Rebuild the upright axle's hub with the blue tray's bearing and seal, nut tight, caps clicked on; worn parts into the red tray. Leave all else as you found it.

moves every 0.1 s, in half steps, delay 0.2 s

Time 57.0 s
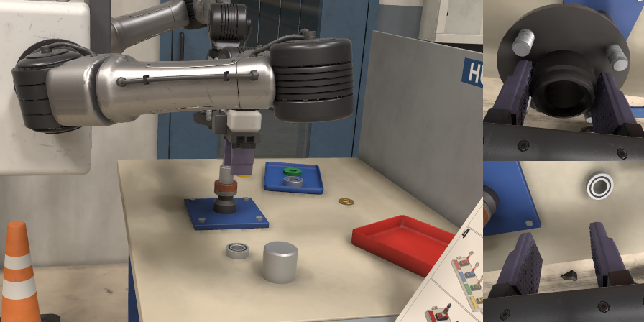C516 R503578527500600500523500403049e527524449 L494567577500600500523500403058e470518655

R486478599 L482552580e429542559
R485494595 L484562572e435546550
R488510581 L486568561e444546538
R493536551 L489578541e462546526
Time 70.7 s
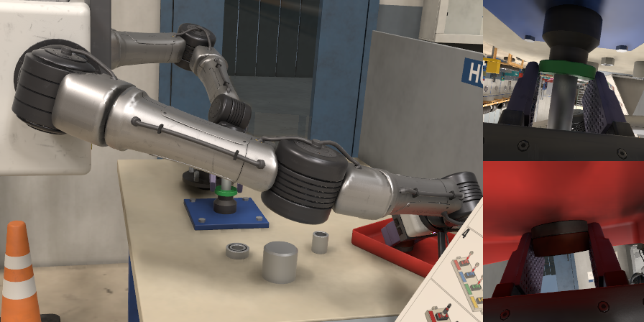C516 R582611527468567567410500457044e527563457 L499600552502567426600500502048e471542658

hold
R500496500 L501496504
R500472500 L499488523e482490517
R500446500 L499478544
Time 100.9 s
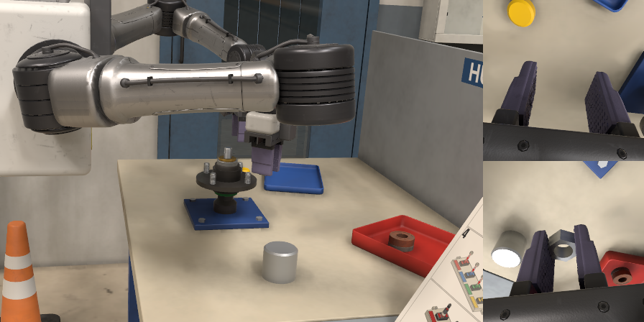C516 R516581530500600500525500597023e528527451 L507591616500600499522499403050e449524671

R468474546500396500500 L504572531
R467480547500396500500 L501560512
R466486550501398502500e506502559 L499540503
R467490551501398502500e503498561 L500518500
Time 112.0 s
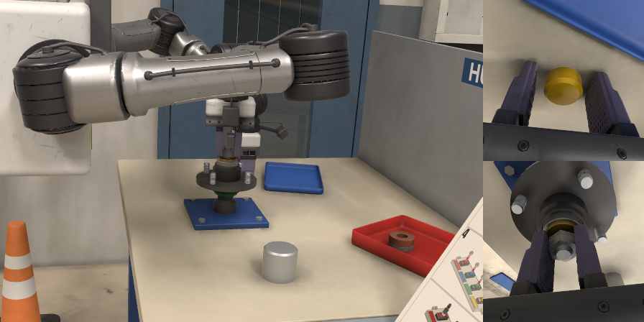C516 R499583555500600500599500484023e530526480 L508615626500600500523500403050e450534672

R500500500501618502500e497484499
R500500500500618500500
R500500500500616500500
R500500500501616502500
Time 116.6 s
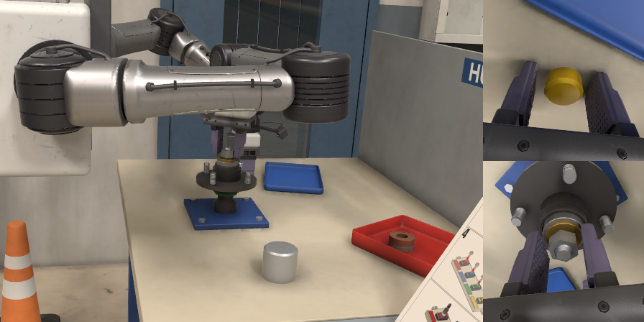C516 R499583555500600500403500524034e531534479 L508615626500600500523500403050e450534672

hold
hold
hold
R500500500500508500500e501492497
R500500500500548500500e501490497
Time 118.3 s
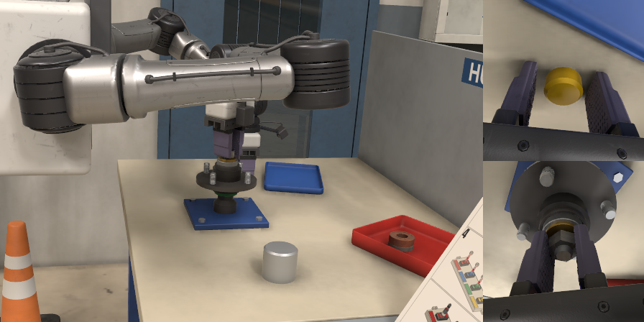C516 R499583555500600500577500564023e530529480 L508615626500600500523500403050e450534672

R500500500501616502500e497484499
R500500500501616502500
R500500500500618500500
R500500500500618500500
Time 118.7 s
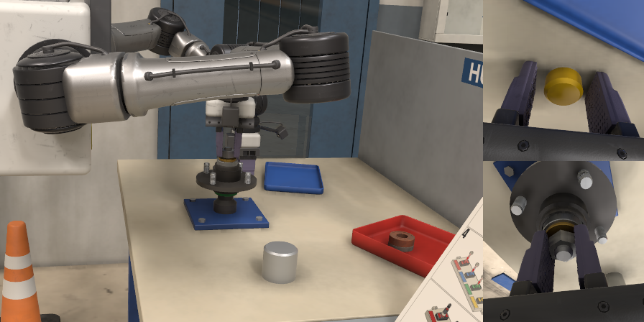C516 R499583555500600500598500483023e530526480 L508615626500600500523500403050e450534672

R500500500501616502500
R500500500500616500500e499486498
R500500500500616500500
R500500500501616502500e498484497
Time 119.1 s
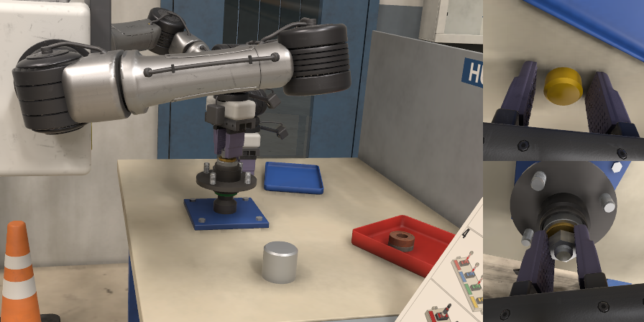C516 R499583555500600500549500413023e529523480 L508615626500600500523500403050e450534672

R500500500500616500500
R500500500500616500500
R500500500500608500500
R500500500500568500500
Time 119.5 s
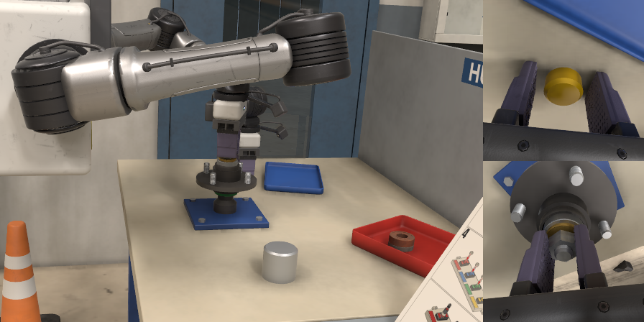C516 R499583555500600500466500406023e529520481 L508616626500600500523500403050e450534672

R500500500500526500500
hold
hold
R500500500500498500511
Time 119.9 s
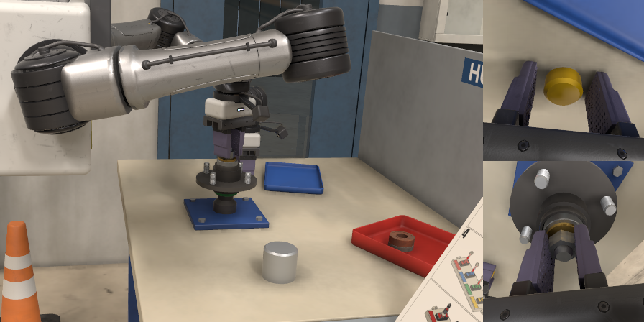C516 R499583555500600500430500429023e529520481 L508615626500600500523500403050e450534672

hold
hold
hold
hold
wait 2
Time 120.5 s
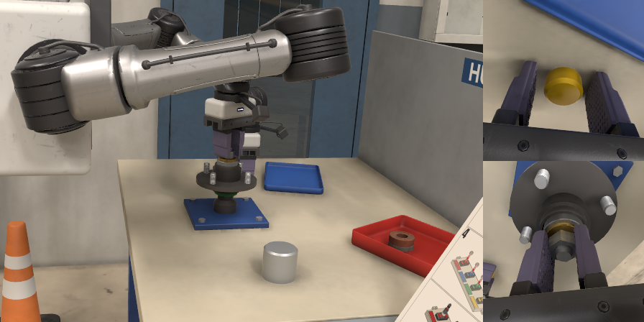C516 R499583555500600500431500428023e529520481 L508615626500600500523500403050e450534672

hold
R500500500500492500500e498494501
R500500500500452500500e500500500
R500500500500410500500
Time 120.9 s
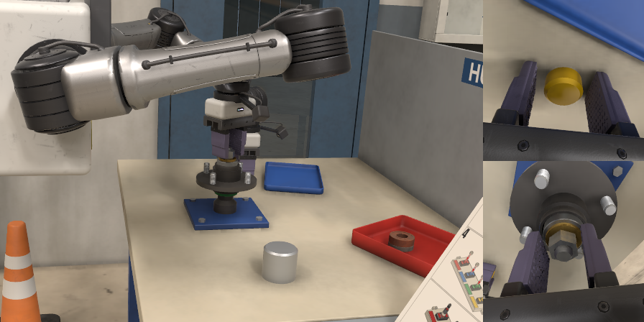C516 R499583555500600500431500428034e528519481 L508615626500600500523500403050e450534672

R500500500500388500500
R500500500500384500500
R500500500500384500500e504512495
R500500500500384500500
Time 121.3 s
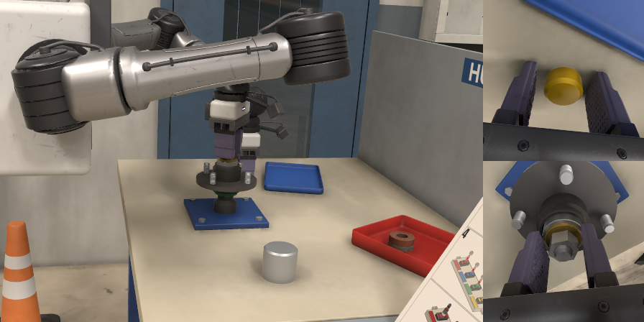C516 R499583555500600500491500400034e529523480 L508615626500600500523500403050e450534672

R500500500500382500500
R500500500500382500500e502512499
R500500500500384500500
R500500500500384500500
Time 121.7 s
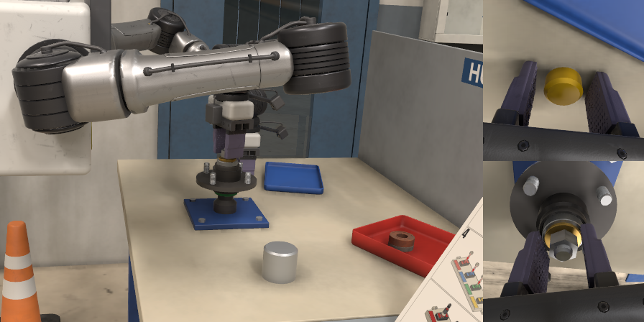C516 R499583555500600500571500429034e530525480 L508615626500600500523500403050e450534672

R500500500500384500500e502508499
R500500500500384500500
R500502500500384500500
R500502500500384500500
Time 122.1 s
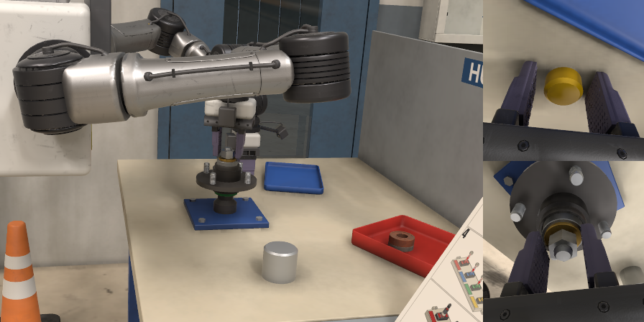C516 R499583555500600500600500508034e530527479 L508615626500600500523500403050e450534672

R500500500500384500500e499504503
R500500500500384500500
R500500500500384500500
R500500500500384500500
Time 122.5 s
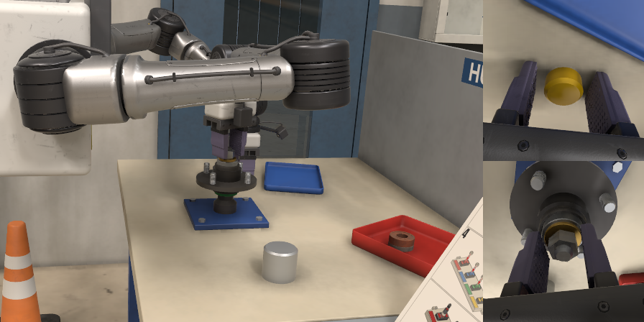C516 R499583555500600500558500582034e530530479 L508616626500600500523500403050e450534672

R500500500502382499500e499506503
R500500500502382499500
R500500500500384500500
R500500500500384500500
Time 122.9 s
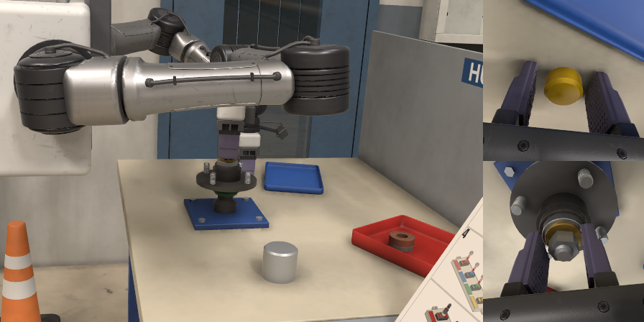C516 R499583555500600500474500597034e531532479 L508615626500600500523500403050e450534672

R498500501500384500500e499504503
R500500500500392500466
R500500500500432500500
R500500500500476500500
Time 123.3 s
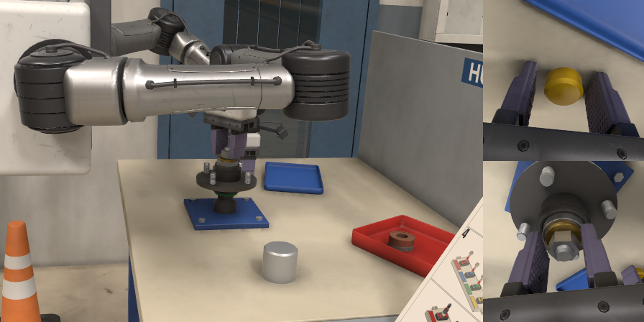C516 R499583555500600500410500543034e531533480 L508616626500600500523500403050e450534672

hold
hold
R500500500500500500500
R500500500500508500500
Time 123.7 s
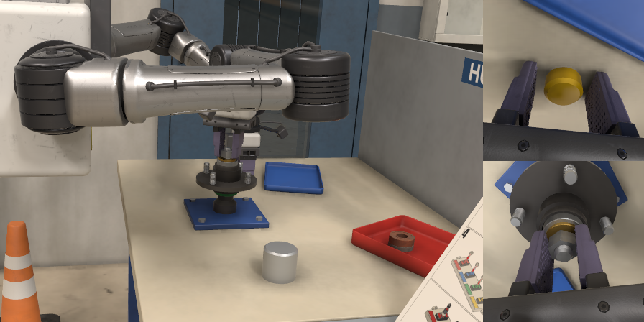C516 R499583555500600500403500524023e531534480 L508615626500600500523500403050e450534672

R500500500500548500500
R500500500500592500500
R500500500500612500500e501490497
R500500500500616500500
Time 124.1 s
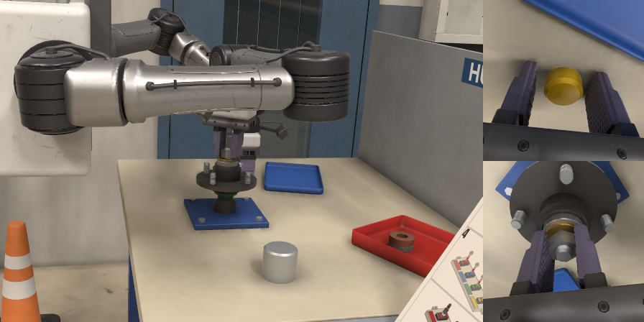C516 R499583555500600500412500547023e531534480 L508615626500600500523500403050e450534672

R500500500500616500500
R500500500500616500500e498488501
R500500500500616500500
R500500500500616500500
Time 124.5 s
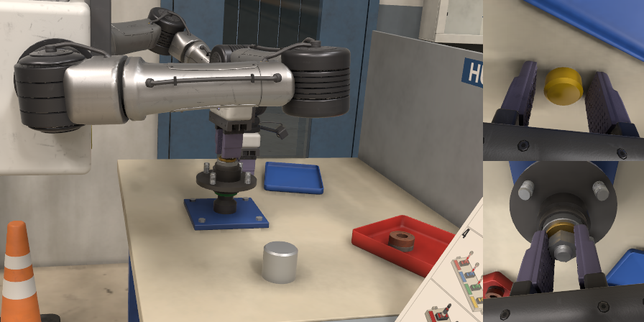C516 R499583555500600500479500598023e531531480 L508616626500600500523500403050e450534672

R500500500500618500500
R500500500500616500500e498488501
R500500500500616500500
R500500500500616500500
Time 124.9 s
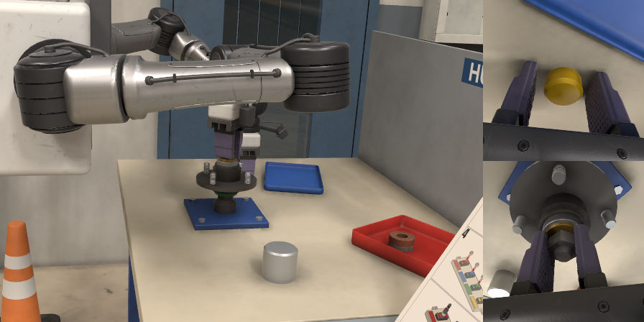C516 R499583555500600500561500579023e530529480 L508615626500600500523500403050e450534672

R500500500500616500500e498490501
R500500500500616500500
R500500500500616500500e499486498
R500500500500616500500
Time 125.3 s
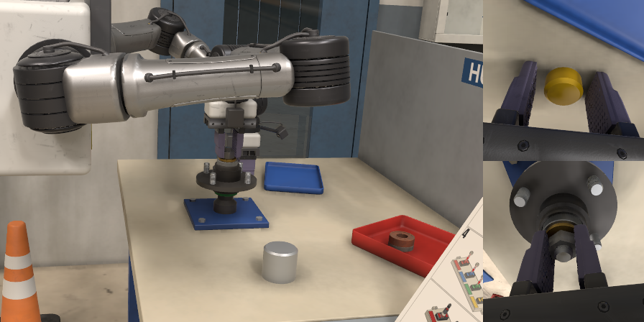C516 R499584555500600500600500504023e530527480 L508616626500600500523500403050e450534672

R500500500500616500500
R500500500500618500500e499486498
R500500500500618500500
R500500500500616500500
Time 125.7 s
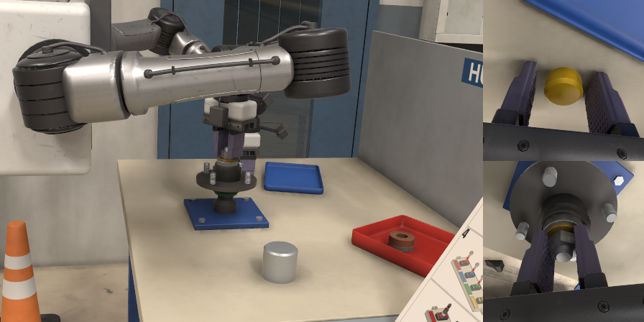C516 R499584555500600500568500426023e530525480 L508615626500600500523500403050e450534672

R500500500500616500500e497484499
R500500500500616500500
R500500500500616500500
R500500500500608500500e497484499
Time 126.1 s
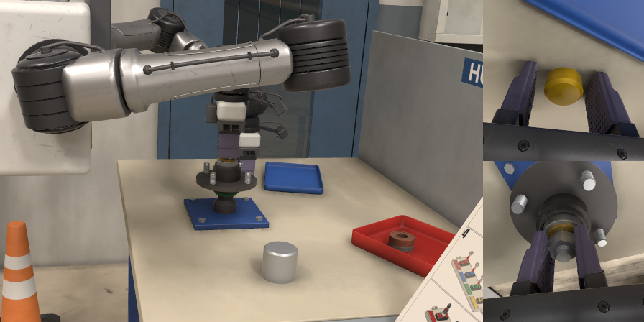C516 R499584555500600500487500401023e529522480 L508616626500600500523500403050e450534672

R500500500500568500500
R500500500500526500500
hold
hold
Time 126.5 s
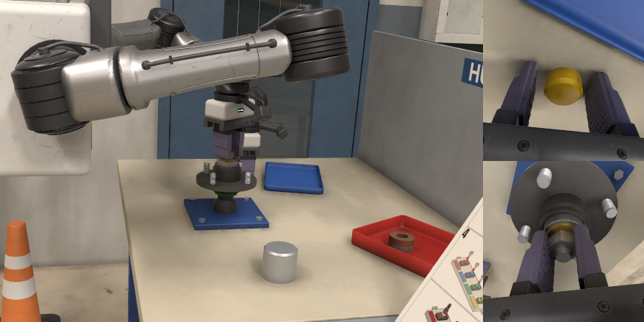C516 R499584555500600500431500427023e528520481 L508615626500600500523500403050e450534672

R500500500500498500511
hold
hold
hold
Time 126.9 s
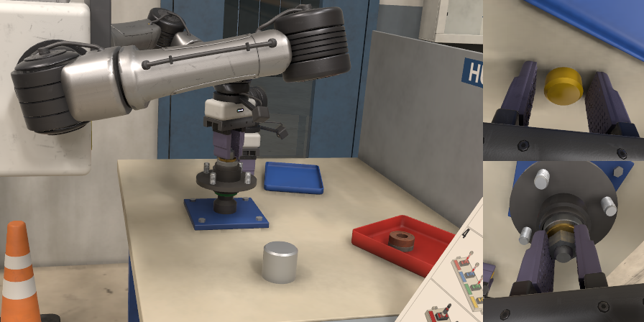C516 R499584555500600500431500427027e529520481 L508615626500600500523500403050e450534672

R500500500500492500500
R500500500500452500500
R500500500500410500500
R500500500500388500500e503512498
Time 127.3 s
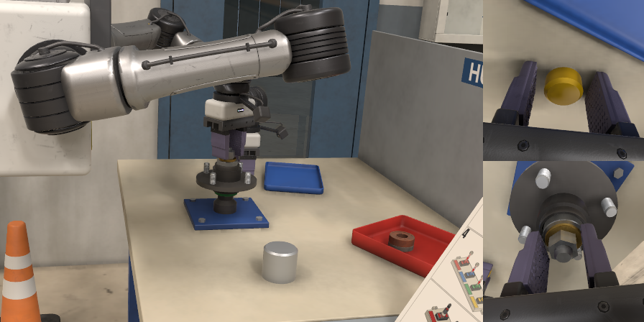C516 R499584555500600500443500418034e529520481 L508615626500600500523500403050e450534672

R500500500500384500500
R500500500500384500500
R500500500500384500500
R500500500500382500500e502510499
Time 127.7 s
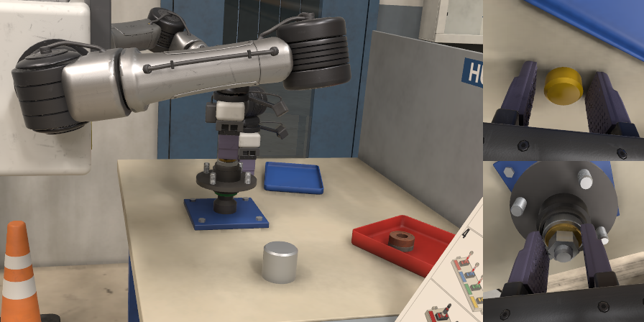C516 R499584555500600500524500403034e529524480 L508615626500600500523500403050e450534672

R500500500500382500500
R500500500500384500500
R500500500500384500500
R500500500500384500500e502508499
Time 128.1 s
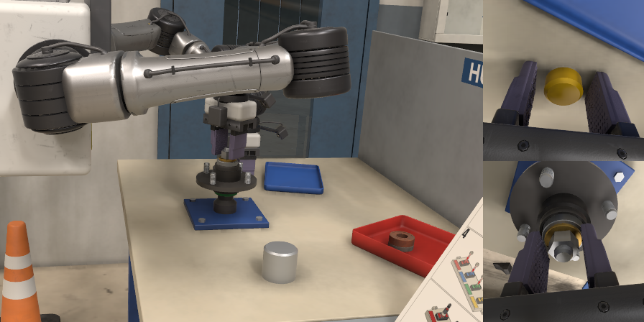C516 R499584555500600500585500447034e530526480 L508615626500600500523500403050e450534672

R500500500500384500500
R500500500500384500500
R500500500500384500500e499506503
R500500500500384500500
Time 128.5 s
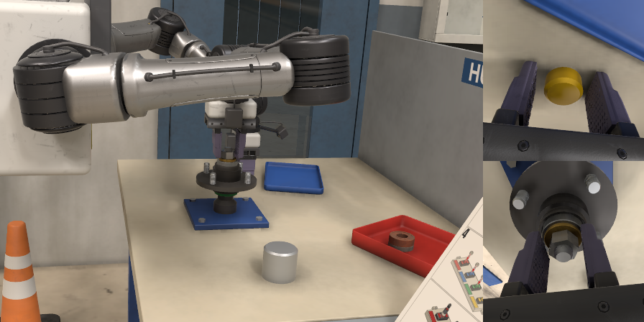C516 R499584555500600500591500541034e530529480 L508615626500600500523500403050e450534672

R500500500500382500500
R500500500500384500500
R500500500502384499500e500504500
R500500500502384499500
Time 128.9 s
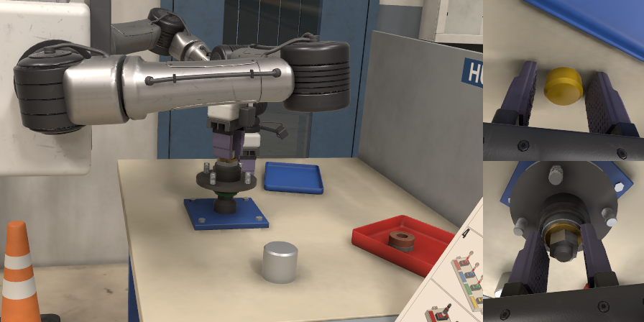C516 R499584555499600500528501596034e531531480 L508615626500600500523500403050e450534672

R500500500500384500500
R500500500500384500500
R500500500500384500500e499504503
R500500500500384500500
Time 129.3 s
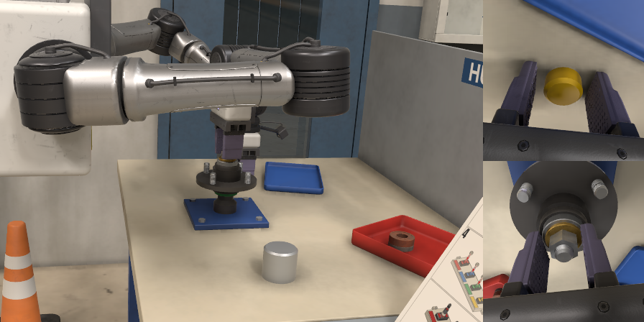C516 R499584555500600500444500583034e531533479 L508615626500600500523500403050e450534672

R500500500500392500466
R500500500500430500500
hold
hold
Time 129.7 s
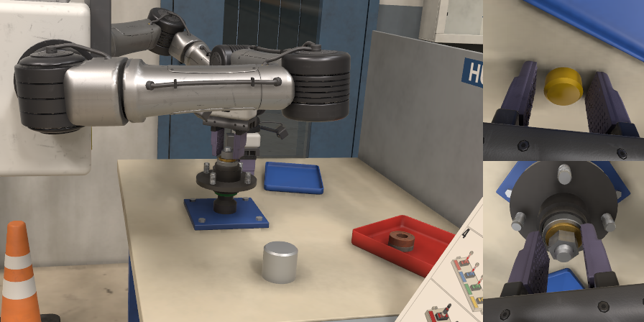C516 R499584555500600500403500525031e531534480 L508615626500600500523500403050e450534672

hold
hold
R500500500500508500500
R500500500500544500500
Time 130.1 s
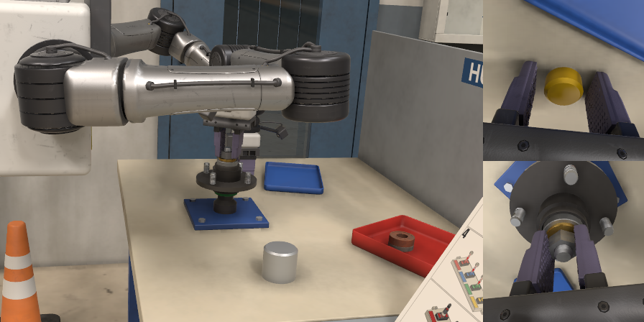C516 R499584555500600500403500524023e531534480 L508615626500600500523500403050e450534672

R500502500500584500500e501492497
R500502500500604500500
R500502500500608500500
R500502500500608500500
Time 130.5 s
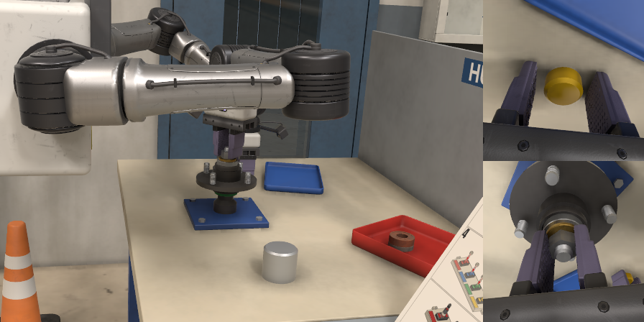C516 R499584555500600500428500569023e531533480 L508615626500600500523500403050e450534672

R500502500500606500500e498490501
R500502500500606500500
R500502500500606500500
R500502500500608500500
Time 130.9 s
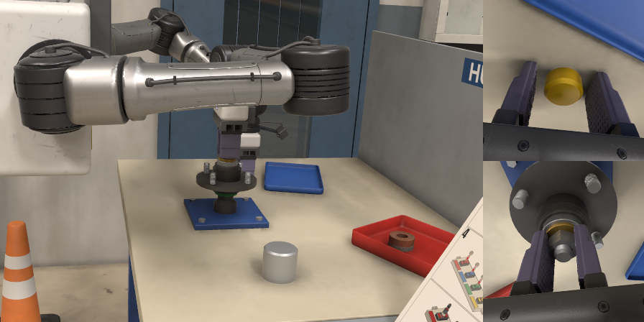C516 R499584555500600500499500600023e531531480 L508616626500600500523500403050e450534672

R500502500500608500500e498488501
R500502500500606500500
R500502500500606500500
R500502500500608500500
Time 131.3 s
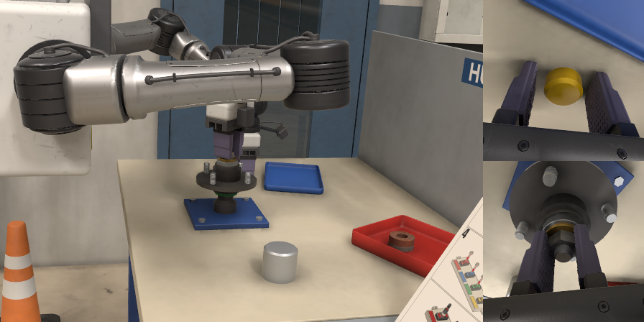C516 R499584555500600500571500570023e530529480 L508615626500600500523500403050e450534672

R500502500500608500500
R500502500500608500500e498488501
R500502500500606500500
R500502500500608500500
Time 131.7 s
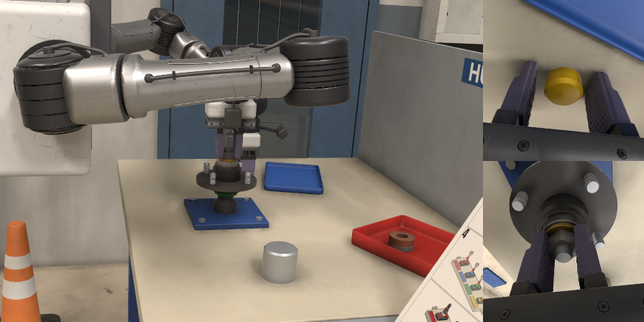C516 R499584555500600500600500497023e530528480 L508615626500600500523500403050e450534672

R500502500500608500500
R500502500500608500500e498486501
R500502500500600500500
R500502500500564500500
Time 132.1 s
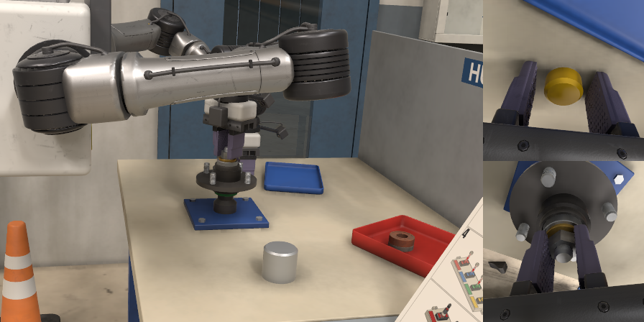C516 R499584555500600500567500426023e530525480 L508615626500600500523500403050e450534672

hold
hold
hold
R500502500500546500500
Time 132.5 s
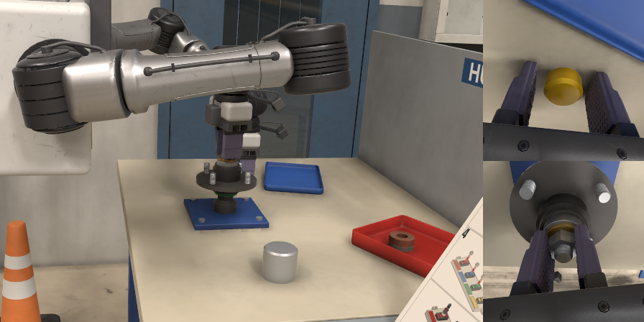C516 R499584555500600500545500410023e530524480 L508616626500600500523500403050e450534672

R500502500500590500500
R500502500500608500500e499488498
R500502500500606500500
R500502500500594500500
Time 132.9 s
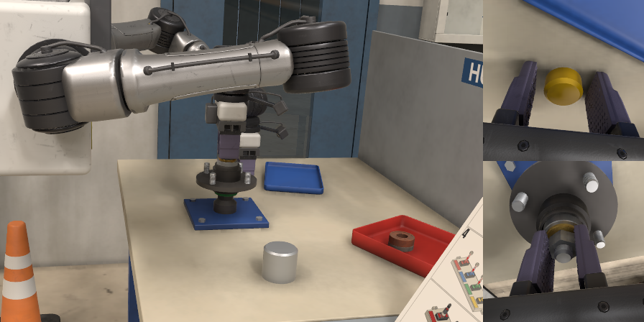C516 R499584555500600500494500400023e529523480 L509615626500600500523500403050e450534672

R500502500500580500500e499490498
R500502500500574500500
R500502500500568500500
R500502500500544500500
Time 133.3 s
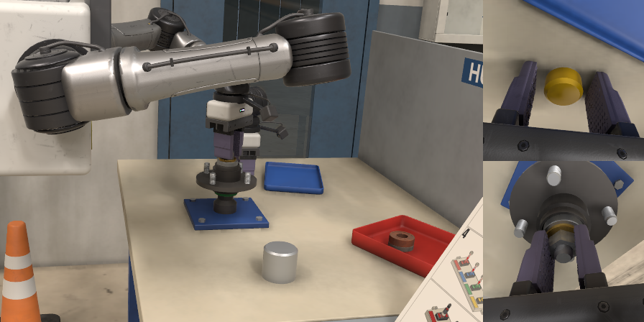C516 R499584555500600500443500418023e529521481 L508615626500600500523500403050e450534672

hold
R500502500500508500500
hold
hold
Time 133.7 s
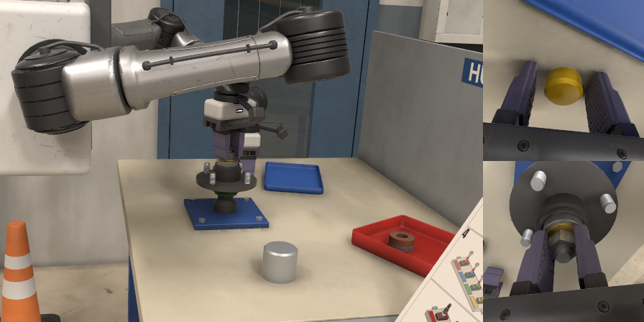C516 R499584555500600500425500434023e529520481 L509615626500600500523500403050e450534672

R500502500500504500515 L498500501500498500460
L498500501500498500460
L500500500500500500460
L500500500500500500460
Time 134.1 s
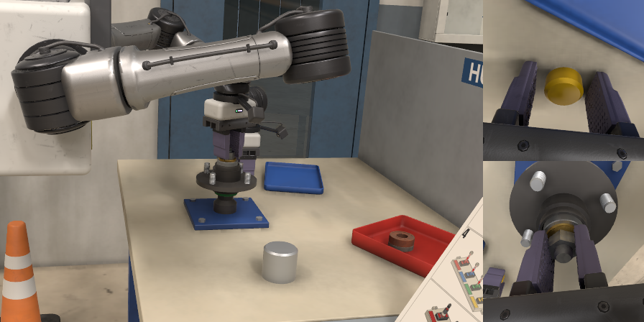C516 R499584555500600500424500435024e529520481 L508615627500600500523500403046e450534672

L500500500500500500463
hold
R500494500 L500496500
R500474500 L500476500
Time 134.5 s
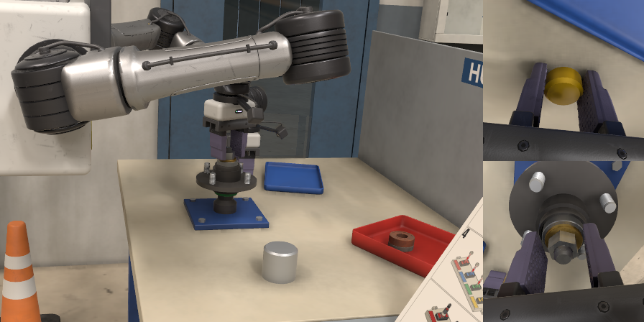C516 R499584555500600500423500436038e529520481 L508615627500600500523500403033e450534672

R502452496500498500500 L502450499
R508446483500492500500e494466470 L501426497
R514456464500484500535e496476452 L498410494
R525480437500470500500e500496425 L497414478
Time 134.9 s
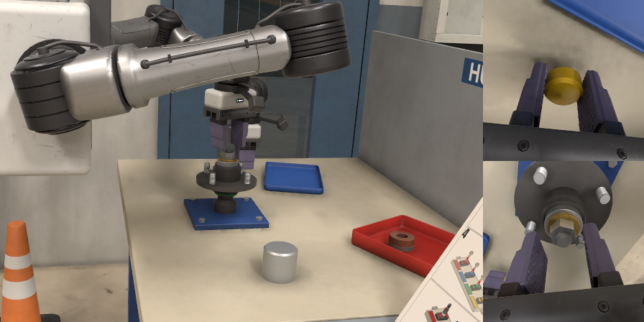C516 R500576553500600500425500434038e528516478 L508606626500600500523500403033e447530673

R532504412500460500500e500514401 L495428457501498502500
R537520402500456500500e496528389 L492444432501494502500
R537528402498454501500e490534390 L491460412500494500500
R535534406498454501500e483532393 L488468404500494500500
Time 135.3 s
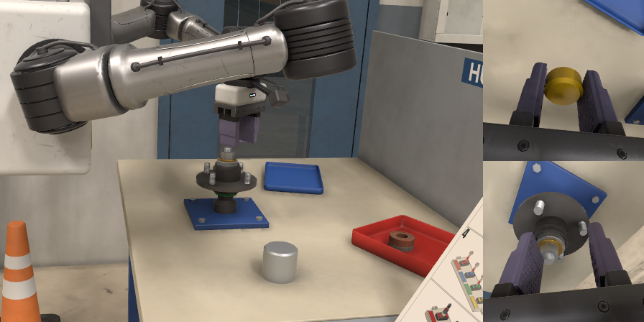C516 R506575536500600501445501416055e527518458 L507589618500600500525500403033e449523671

R536536407500454500500 L488468401498492501500
R535540406500454500500 L488468401498492501500
R535540406499454498500 L487470400500494500500
R536540407499454498500 L487470400500494500500
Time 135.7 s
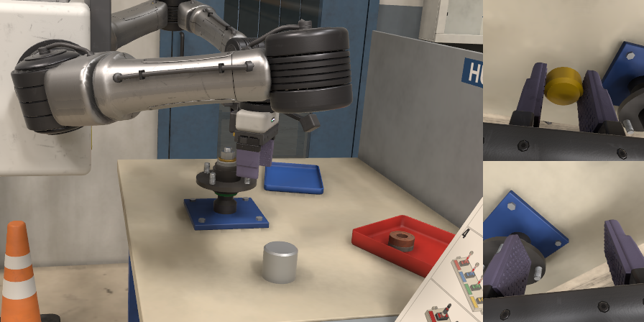C516 R514583516500600501477501403073e522526435 L505582597500600500531500405033e460516663

R535540410500454500500 L488470401498494501500e559466438
R534544411500456500500 L487474400498492501500e557464432
R529544422499462498500 L487480400500492500500e557468424
R518544449497476499500 L488486401500494500500e555474421
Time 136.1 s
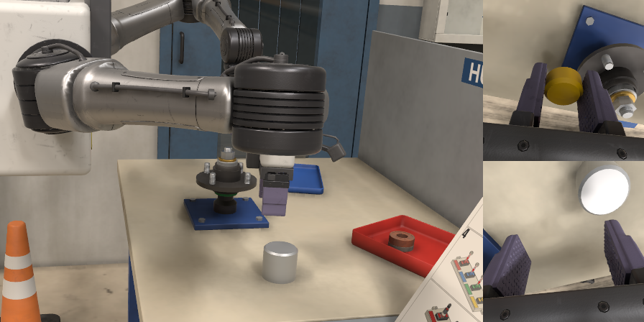C516 R521592496500600501511501401073e511533415 L502576575500600500536500407033e474509649

R510540476500488500500 L488492409500494500500
R505524494 L493506437
R502508499 L497520468497498499500
L498518489
